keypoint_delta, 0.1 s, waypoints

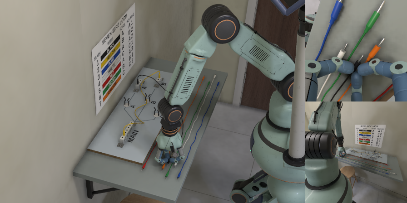R 81 1253 1260, 1 100 1, -94 1 34, 6, tips 0 -12 132, 8 7 131, -8 6 133. Base. Camera 1254, 1 61 79, 100 -2 0

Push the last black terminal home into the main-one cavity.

R500503500494500502506500498t500505498i497496498m505496496
